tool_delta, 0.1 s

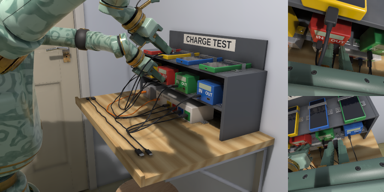R 65 108 803, 69 64 34, 44 0 -90, 11. L 61 245 987, 68 65 34, 45 0 -89, 15. Base. Camera 372, 0 30 95, 100 1 0

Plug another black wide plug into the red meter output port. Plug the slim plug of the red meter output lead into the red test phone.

R500500502500500500489 L501499502500502500510 B500500500
